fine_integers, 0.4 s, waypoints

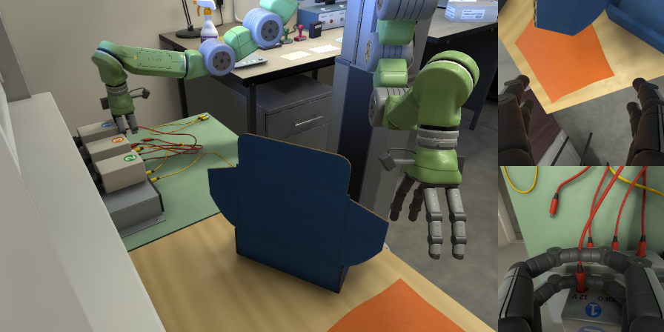R 636 -325 86, -2 -17 -98, 5 98 -17, 0, tips 19 -5 129, 18 4 129, -18 10 128, -18 -10 129. L 349 519 176, 22 26 -94, -48 -81 -34, 126, tips 18 74 147, 18 -74 147, -18 -74 147, -18 74 147. Base. Camera 838 744 619, -44 -71 -55, -84 54 -2
63605,-32472,8611,-857,-31097,2716,0,1906,-512,12879,1842,427,12883,-1842,988,12841,-1842,-1037,12865,34854,51888,17552,-27121,7579,-2056,12610,1842,7400,14657,1842,-7408,14654,-1842,-7407,14654,-1842,7408,14653,0,0,0

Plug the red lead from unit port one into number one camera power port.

63840,-32574,8768,-797,-31134,2753,0,1867,1143,11549,1842,-2137,10716,-1842,-1589,10895,-1842,1577,10963,35001,51849,17510,-27125,7585,-2035,12610,1842,7402,14656,1842,-7410,14652,-1842,-7410,14652,-1842,7410,14652,17,0,9
